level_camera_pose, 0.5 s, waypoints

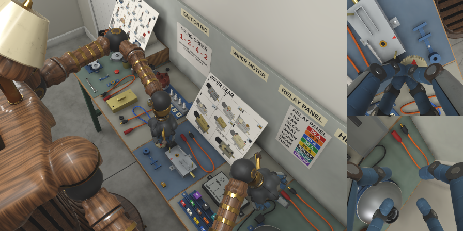R 377 1119 488, 57 82 6, 52 -31 -79, 70, tips 0 -44 178, 45 0 179, 0 45 179, -45 0 179. L -62 1192 800, 0 100 1, -63 1 -77, 2, tips 0 10 179, 11 0 179, 0 -12 179, -11 0 179. Base. Camera 1338, -1 78 62, 100 1 0
R594780372557582506552469421070t500500500i500500500m500500500r500500500 L485798450500600501437501423002t500500500i500500500m500500500r500500500 B500500500

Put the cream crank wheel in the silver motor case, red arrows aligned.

L500801444500600501400500498000t500490494i485500491m500515491r516500491
